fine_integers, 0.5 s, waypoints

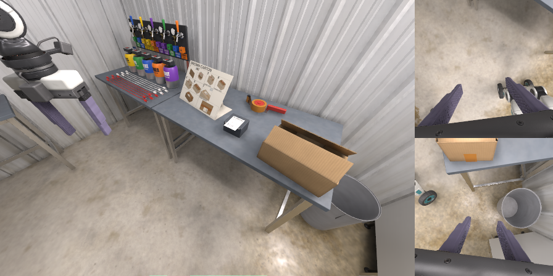R 303 -740 963, 14 10 -98, 56 -83 0, 60. L 458 359 1083, 0 0 -100, 0 -100 0, 100. Base. Head 0 46. Camera 149 -1 1364, 70 0 -71, 0 -100 0
30289,-74036,96293,-29432,-9092,-2588,5991,45842,35934,108317,-31406,-59,-72,9975,0,0,0,-11,7973

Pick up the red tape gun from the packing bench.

30421,-74020,96275,-29436,-9090,-2546,5991,45863,36070,108296,-31410,-55,-36,9975,12328,611,1028,-2,7977
